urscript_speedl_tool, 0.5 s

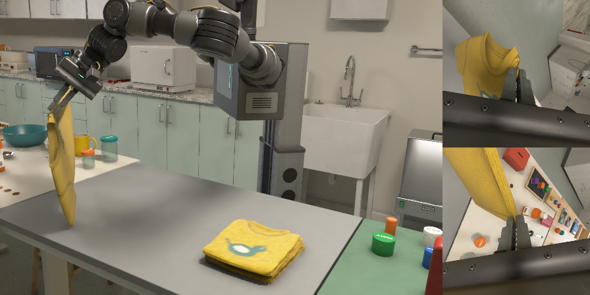R -524 187 1435, -62 77 -16, -74 -64 -20, 4. L -410 188 1003, -62 77 -16, -74 -64 -20, 4. Base. Camera 1318, 1 27 96, 100 -3 0

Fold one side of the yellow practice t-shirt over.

speedl(in_tool([0.001, -0.092, -0.030, -0.01, 0.01, 0.01]), a=5) # right
rq_move(242) # right
speedl(in_tool([0.000, -0.089, -0.032, 0.00, 0.00, 0.00]), a=5) # left
rq_move(242) # left
set_base([0.000, 0.000, 0.000])
